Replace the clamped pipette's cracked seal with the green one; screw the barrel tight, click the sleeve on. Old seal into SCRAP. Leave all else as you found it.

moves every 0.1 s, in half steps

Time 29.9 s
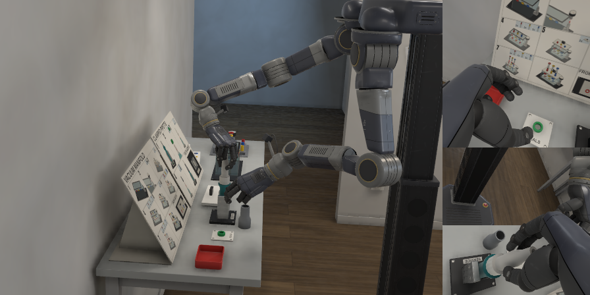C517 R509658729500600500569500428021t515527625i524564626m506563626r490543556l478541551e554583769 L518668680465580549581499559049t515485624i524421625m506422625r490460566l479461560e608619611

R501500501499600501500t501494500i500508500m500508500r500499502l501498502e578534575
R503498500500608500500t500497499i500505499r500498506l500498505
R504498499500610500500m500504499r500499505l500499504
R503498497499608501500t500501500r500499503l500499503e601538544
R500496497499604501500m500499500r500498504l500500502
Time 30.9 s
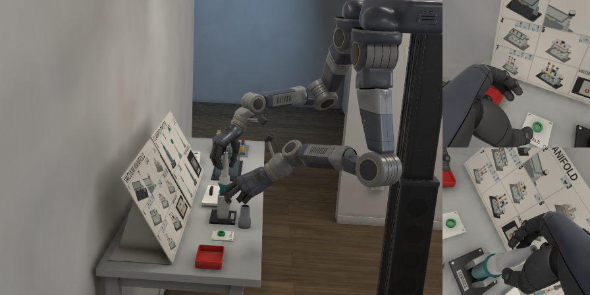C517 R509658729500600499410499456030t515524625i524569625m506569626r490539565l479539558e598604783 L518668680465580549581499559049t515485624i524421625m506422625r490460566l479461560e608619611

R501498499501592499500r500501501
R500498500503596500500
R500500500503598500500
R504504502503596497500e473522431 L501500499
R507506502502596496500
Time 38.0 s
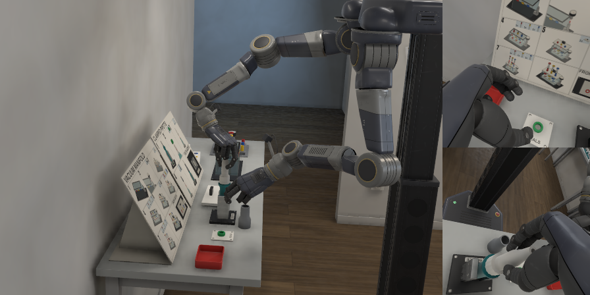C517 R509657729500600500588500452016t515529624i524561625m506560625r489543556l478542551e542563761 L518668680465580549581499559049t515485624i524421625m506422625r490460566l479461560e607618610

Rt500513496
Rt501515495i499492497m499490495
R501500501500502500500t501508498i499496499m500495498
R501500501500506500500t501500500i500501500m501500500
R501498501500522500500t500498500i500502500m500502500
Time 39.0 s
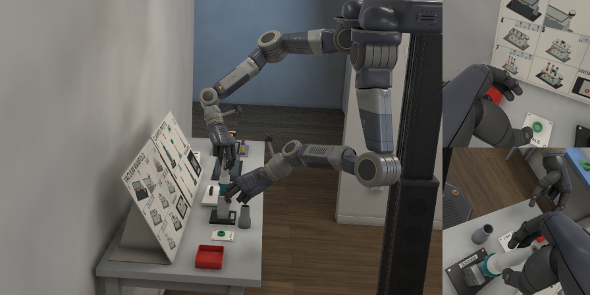C517 R509657729500600500534500406030t514524624i524568625m506568625r490541558l478541552e551560780 L518668680465580549581499559049t515485624i524421625m506422625r490460566l479461560e607618610

R503496497499608501500t501501500m500501500r501498504l500499503
R503496497499608501500r500499505l501499506
R502498496499610501500
R502498493499610501500r500501503
R502498496499596501500r500500502
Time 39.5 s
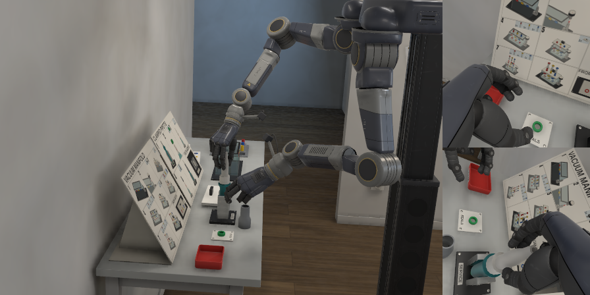C517 R509657729500600500436499424030t515525624i524569626m506570625r490540565l479539559e557547788 L519668681465580549581499559049t515485624i524421625m506422625r490460566l479461560e607618610

R501498499500576500500r500500501e464466460 Le499500501
R503498500500562500500
R504500502501556499500e487508485 Le501500499
R501500499501568501500e497540497
R501500499501590501500e515586514
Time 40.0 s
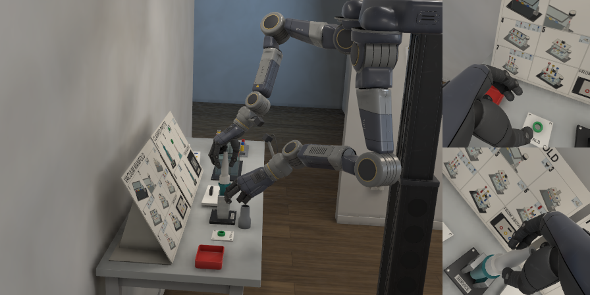C517 R509657729499600499402499480030t515525624i524569626m506569625r490540566l479539559e552547783 L518668680465580549581499559049t515485624i524421625m506422625r490460566l479461560e607618610

R503500500500602500500e528624513
R504500502500606497500
R503498500501608499500
R502500496501610501500
R502500496500610500500e481564425
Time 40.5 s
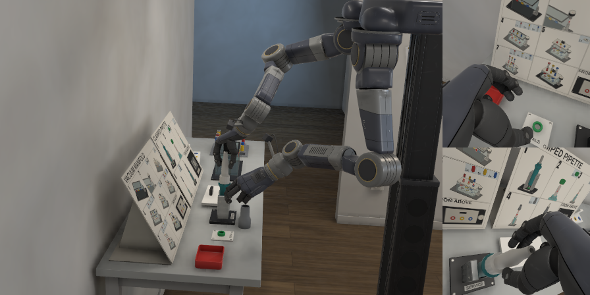C517 R509657729500600500432500573030t515525624i524569626m506569625r490540566l479539559e554575776 L518668680465580549581499559049t515485624i524421625m506422625r490460566l479461560e607619610

R500500497500608500500e474538424
R499500499501608501500
R500498500500608500500e485530433
R501498501500608500500
R501498501500606500500e489514446
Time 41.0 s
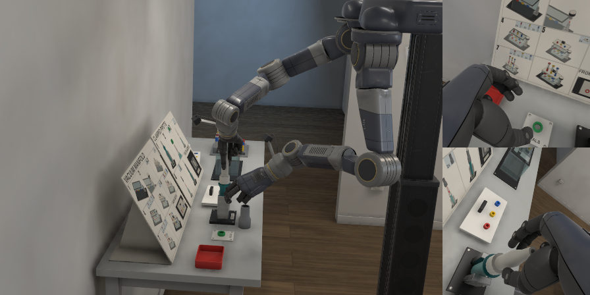C517 R509657729500600500530501595030t515525624i524569626m506569625r490540566l479539559e550584758 L518668680465580549581499559049t515485624i524421625m506422625r490460566l479461560e607618610

R503500500501586499500
R503500500500554500500
R503500500500534500500
R503498500500528500500e502510487
R500498500499528501500e514530480
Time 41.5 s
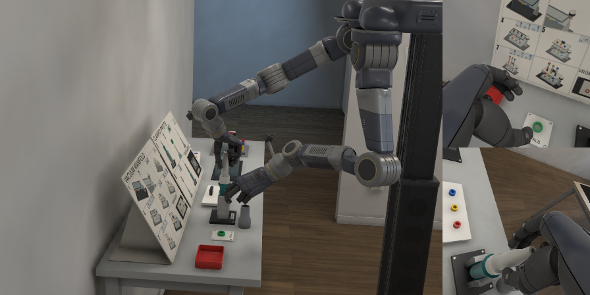C517 R509657729501600500575500566030t515525624i524569626m506569625r490540566l479539559e549586751 L518668680465580549581499559049t515485624i524421625m506422625r490460566l479461560e607618610

R501500501499518501500
R504500502501506501500e506512489
Re500504494
R503498500500500500500
hold
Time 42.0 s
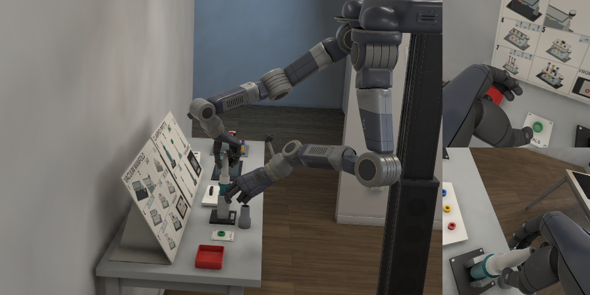C517 R509657729500600500581500559030t515525624i524569626m506569625r490540566l479539559e551590749 L518668680465580549581499559049t515485624i524421625m506422625r490460566l479461560e607618610

hold
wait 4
Rt500504500i500495500m500495500
hold
Ri500494500m500495500
Rt500503500i500494500m500495500
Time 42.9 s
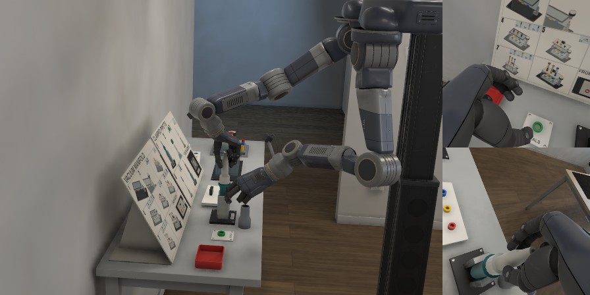C517 R509657729500600500581500559021t515528624i524563626m506564625r490540566l479539559e551590749 L518668680465580549581499559049t515485624i524421625m506422625r490460566l479461560e607618610

Rt500499500i500494500m500495500
Ri500496500m500495500
Rt500503499i499497499m500499499
R503500500t501513497i499495498m500497498r500501498l500501499
Rt502521494i498492496m499493496r500500497l500500497
Rt502522493i498490496m499492496l501500497
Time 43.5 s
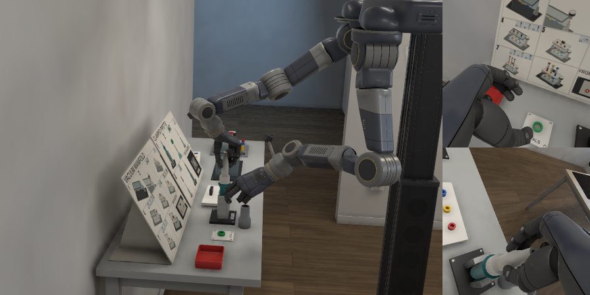C517 R509657729500600500581500559017t516529624i524560625m506561625r490541564l479539558e551590749 L518668680465580549581499559049t515485624i524421625m506422625r490460566l479461560e607618610

R503498500500488500500i498489496m499491496r500500497l501500497
R503498500500460500500r500500497l501501497
R504498502500430500500t501520494
R504498502500408500500r500500497l500500498
R503498500501398501500t500520494l500500498e514498549
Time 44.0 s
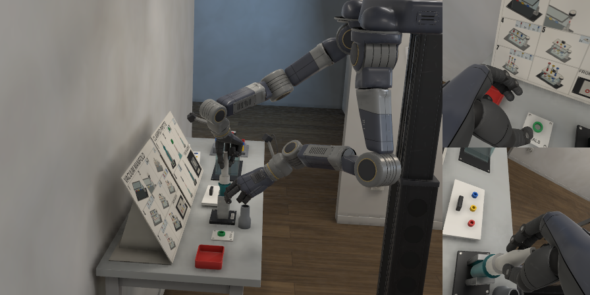C517 R509657729500600499543500590015t517530624i524560625m505560624r490540560l479540554e554592754 L518668680465580549581499559049t515485624i524421625m506422625r490460566l479461560e607618610

R503498500501394501500
R503498500500392500500t499520493r500501498l500501498e516482569
R503498500500392500500
R504498502500392500500e520460579
R504498502500392500500r500501499l500501499
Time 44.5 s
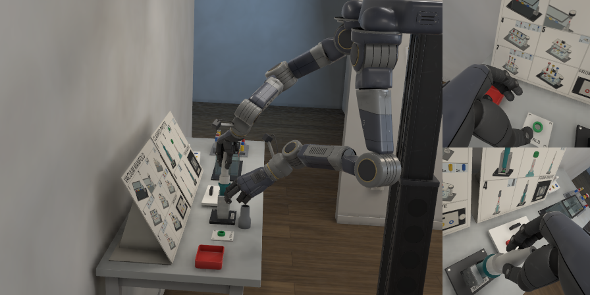C517 R509657729500600500444500583015t517530624i524560625m505561624r490541557l479540552e559585774 L518668680465580549581499559049t515485624i524421625m506422625r490460566l479461560e607619610

R504498502500392500500e523436579
R504498502500392500500e520422573
R504498502500392500500t498519494r499501499l500501500
R504498502500392500500e513412547
R503498503500394500500
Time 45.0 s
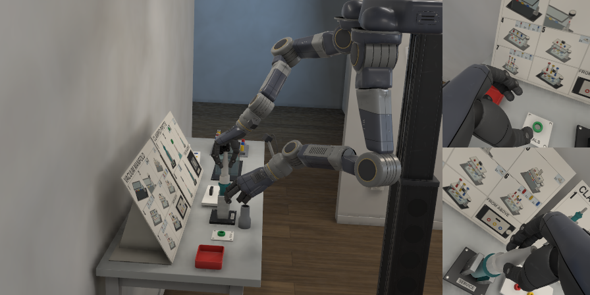C517 R509657729500600501400500493015t516531624i524561626m505562625r490542556l478542551e564565792 L518668680465580549581499559049t515485624i524421625m506422625r490460566l479461560e607618610

R501500501497396500500
R501500501497396500500
R499498501499396501500
R497496500499394501500e451462445
R499496499500392500500e469506463
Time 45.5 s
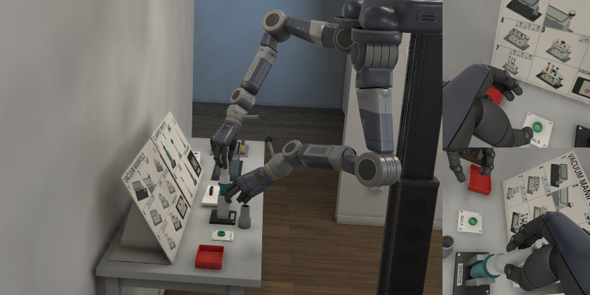C517 R509657729498600499453499412015t514531624i524560625m505562625r490542556l478542551e553543784 L518668680465580549581499559049t515485624i524421625m506422625r490460566l479461560e607618610

R500498500501392499500e477540472 Le503502503
R500496500501392499500e480564472
R500496500501392499500e478578461
R499498499500392500500e476578443
R501498499500398500500e470560428
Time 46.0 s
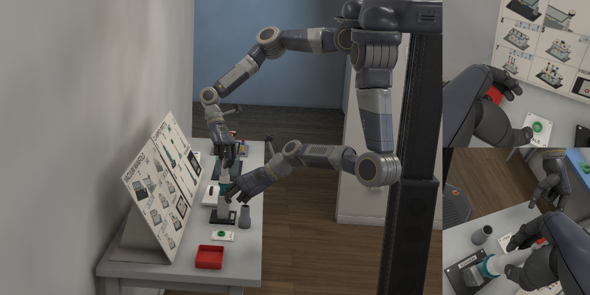C517 R509657729499600499554500416015t514531624i524560625m505562625r490542556l478542551e547559774 L518668681465580549581499559049t515485624i524421625m506422625r490460566l479461560e607618610

R501498499503412500500
R501498499503432500500
R503498497500464500500
Rt503519493r500501499
hold
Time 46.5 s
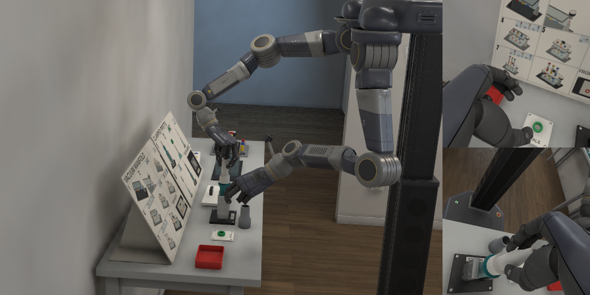C517 R509657729500600499588500453015t514530624i524560625m505562625r490542556l478542551e542563762 L518668680465580549581499559049t515485624i524421625m506422625r490460566l479461560e607618610

hold
R501498499500504500500t501513496i499493498m501494498
R501498499500512500500t500503500i500498500m500499500
R501498499500534500500t500499500i500501500m500501500
R503498500500556500500t500498500i499502500m499502500
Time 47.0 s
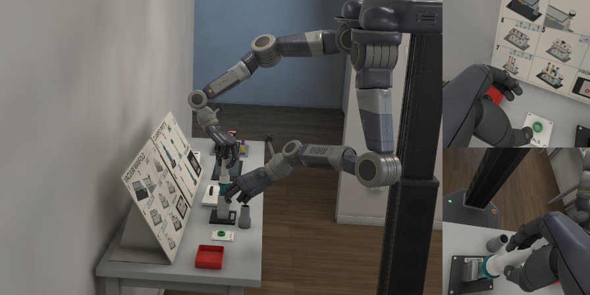C517 R509657729500600500581500442018t513529624i525560626m506562625r490543556l478542551e543563765 L518668680465580549581499559049t515485624i524421625m506422625r490460566l479461560e607618610

R503500500500580500500t500497500i499504500m500504500
R503500500500600500500t501496500i500507500m500505500r500499501l500500501
R503498500500608500500t501496500i500508500m500505500r500500503l501498503
R503496500500608500500t501498500i500505500m501503500r500499504l501497504
R503498500500608503500r500500505l500499503
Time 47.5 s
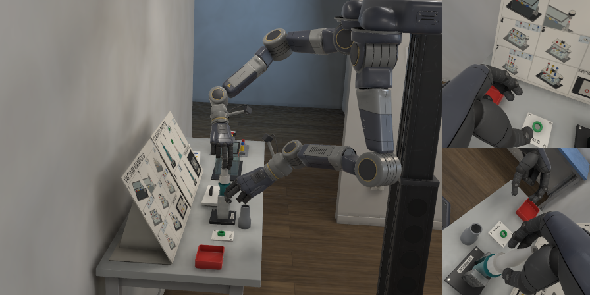C517 R509657729500600500503500400030t514524624i524569626m505568625r490542558l478540553e557559787 L518668681465580549581499559049t515485624i524421625m506422625r490460566l479461560e607618610

R501498499500608503500r500498506l500499502
R502498496500608500500t501500500r500500504l500500502
R502498496499604501500r500500502
R500498497500588503500r500500502l501500502e457448452 Le499500501
R500498500501570501500r500499502
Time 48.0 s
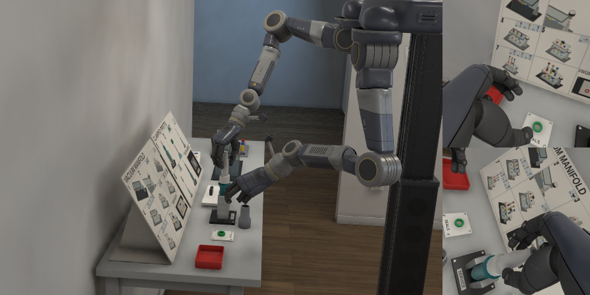C517 R509656728499600499419499441030t515524624i524569626m506569625r490541564l478540557e554543785 L518668680465580549581499559049t515485624i524421625m506422625r490460566l479461560e607618610

R504502504503562500500l500500502e483504478
R501500501501568501500l500500502e497532497 Le500502503
R501500499500588500500e512576513
R503500500501602499500e526622514
R506502500501606499500
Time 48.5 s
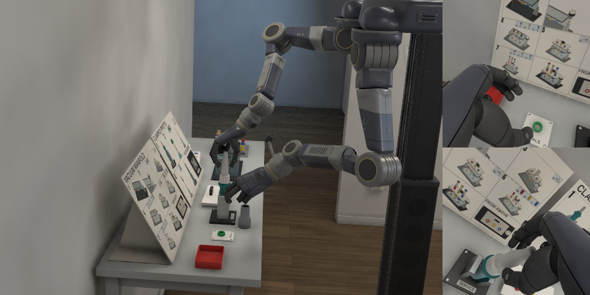C517 R509657729500600499401500515030t515524624i524569626m506569625r490541566l478539559e555558785 L518668680465580549581499559049t515485624i524421625m506422625r490460566l479461560e607618610

R503500500501608499500
R500498497501608499500
R500500497501608501500e481566428
R501500499501608501500e474542424
R500500500501608501500e476532425
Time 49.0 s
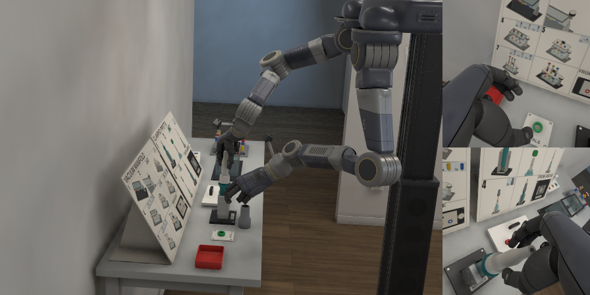C517 R510657729500600499463501593030t515524624i524569626m506569625r490541566l478539559e552578769 L518668680465580549581499559049t515485624i524421625m506422625r490460566l479461560e607618610

R499498499500608500500
R501498499500608500500e489528437
R503500500501608499500
R500500500500592500500
R503500500500560500500
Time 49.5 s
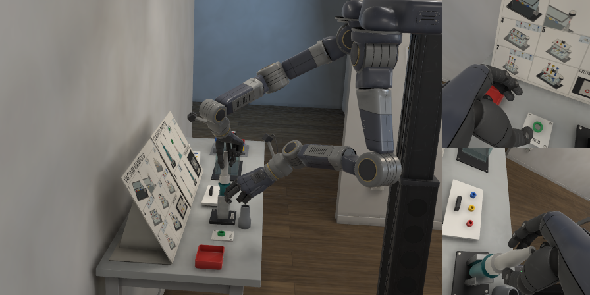C517 R509657729500600500559500581030t515524624i524569626m506569625r490541566l478539559e549585754 L518668680465580549581499559049t515485624i524421625m506422625r490460566l479461560e607618610

R503498500500538500500
R501498501500530500500
R500498500500528503500e512526481
R501498501500520503500e517536480
R504500502500508500500
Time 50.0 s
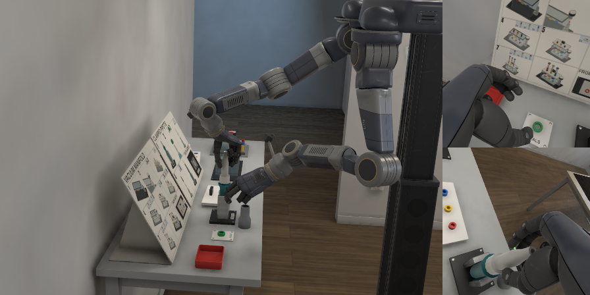C517 R509657729500600500580500560030t515524624i524569626m506569625r490541566l478539559e551590750 L518668680465580549581499559049t515485624i524421625m506422625r490460566l479461560e607618610

hold
hold
Rt500504500i500494500m500495500
hold
Rt500504500i500494500m500495500
Rt500504500i500494500m500495500
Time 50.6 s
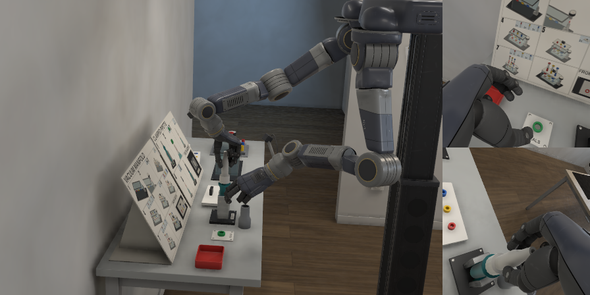C517 R509657729500600500580500560022t515527624i524564626m506564625r490541566l478539559e551590749 L518668680465580549581499559049t515485624i524421625m506422625r490460566l479461560e607618610

Rt500499500i500494500m500495500
Ri500498500m500495500
Rt500504499i499497499m500499499
Rt501511498i499496498m500498498r500500498l501500499
Rt501514497i499494498m500497498r500500497l501500497
Rt501511497i499495498
